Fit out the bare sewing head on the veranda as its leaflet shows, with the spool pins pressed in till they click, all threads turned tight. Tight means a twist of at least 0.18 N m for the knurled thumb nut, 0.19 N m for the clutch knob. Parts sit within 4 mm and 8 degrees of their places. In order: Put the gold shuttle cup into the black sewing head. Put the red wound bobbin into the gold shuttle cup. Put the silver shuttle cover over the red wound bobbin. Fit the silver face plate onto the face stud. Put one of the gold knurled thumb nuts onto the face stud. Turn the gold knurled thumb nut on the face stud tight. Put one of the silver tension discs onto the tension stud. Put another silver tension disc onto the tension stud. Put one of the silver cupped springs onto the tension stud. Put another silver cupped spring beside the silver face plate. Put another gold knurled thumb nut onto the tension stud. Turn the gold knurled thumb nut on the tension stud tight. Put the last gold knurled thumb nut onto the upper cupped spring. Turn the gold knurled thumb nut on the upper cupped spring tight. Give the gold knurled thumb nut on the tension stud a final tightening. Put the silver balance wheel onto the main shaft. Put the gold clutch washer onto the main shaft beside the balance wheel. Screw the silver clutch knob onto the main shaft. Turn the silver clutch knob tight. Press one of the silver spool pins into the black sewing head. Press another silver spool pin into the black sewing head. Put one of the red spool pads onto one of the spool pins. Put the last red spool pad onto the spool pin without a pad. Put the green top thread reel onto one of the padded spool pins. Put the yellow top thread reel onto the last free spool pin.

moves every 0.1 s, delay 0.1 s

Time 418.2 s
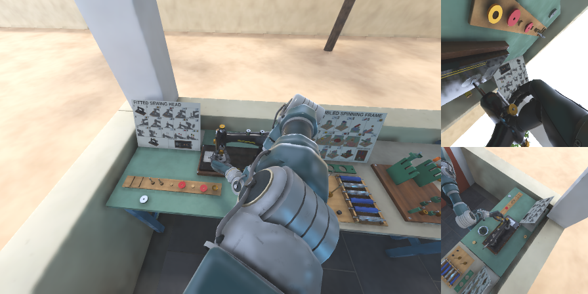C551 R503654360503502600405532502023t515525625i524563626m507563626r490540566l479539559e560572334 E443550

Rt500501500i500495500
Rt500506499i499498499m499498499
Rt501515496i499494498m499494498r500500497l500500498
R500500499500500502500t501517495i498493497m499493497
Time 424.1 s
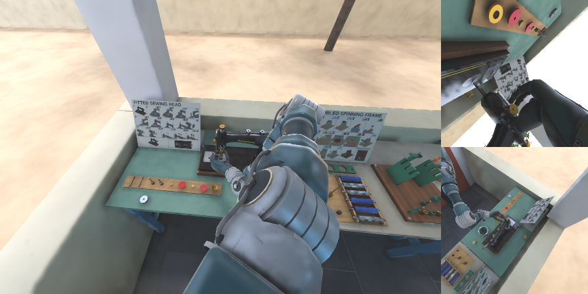C551 R503654360504503600405532503023t515526624i524562625m506564625r490540566l479539559e560573334 E443550

Ri500495500m500496500
Ri499499500m501500500
Rt501511498i498495498m500496498r500500498l500500499
R501499499t501520495i498491496m500492496r500500497l500500497
R501499499501500502500t502523493i498488495m499490495
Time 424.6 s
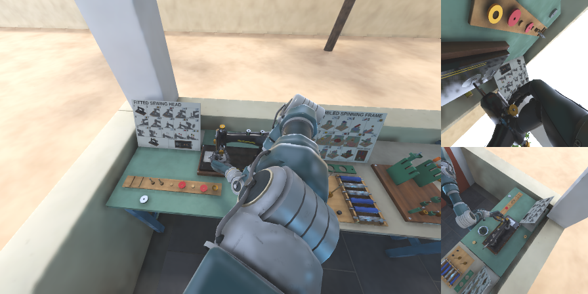C551 R503655360504503600405532502020t515526624i524560626m506562625r490540566l479539559e560573334 E443550

R500499499502500514500m499490495r500500497l501500497
R499499498503500526500t502523493i497487496m499487495r500500497l501501497
R499499498503500531500
R499498498503500529500t505525491i497487495m500486494r500500497l500500498
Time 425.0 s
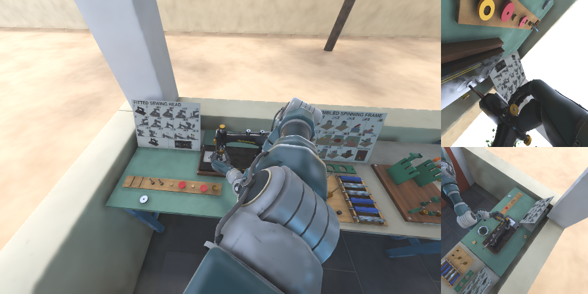C551 R503655360503501600401514503017t513528624i524558625m505562625r490540562l479539555e559576333 E443550

R500497498503500524500t507529489i497485493m500485493l500500498e491517498
R501497498503500519500t509532487i497484493m500484492r500501497l500500498
R501497498502500511500l500501498
R501497498t511532487r500501498
